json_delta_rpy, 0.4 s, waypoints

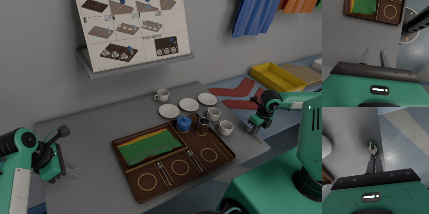R 396 -328 18, -1 0 -100, -2 -100 0, 4. L 443 487 156, 1 -49 -87, -100 0 -1, 30. Base. Camera 0 461 774, 65 -39 -65, -46 -88 8

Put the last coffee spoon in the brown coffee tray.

{"right": {"position": {"x": -8.5, "y": 14.1, "z": 38.3}, "rotation": {"roll": 0.0, "pitch": -0.1, "yaw": 0.2}}, "left": {"position": {"x": 0.1, "y": -0.1, "z": 0.0}}, "base": {"forward": 0.0, "left": -0.1, "turn_left": 0.0}}
